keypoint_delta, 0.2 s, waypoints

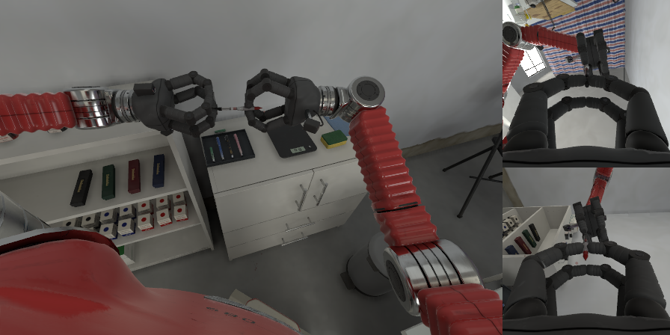R -16 263 384, -100 0 -4, 0 -100 1, 2, tips 18 -9 130, 18 9 131, -18 6 129, -18 -6 129. L -64 247 361, 100 -2 3, -4 -25 97, 0, tips 18 8 130, 18 -8 130, -18 -6 130, -18 6 130. Camera 1488, 0 77 64, 100 0 0

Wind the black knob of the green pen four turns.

R500500500500496499500505499t500508495i500487492m500491494r500509494 L500504492501495494500506509t500495498i500508495m500506496r500494496
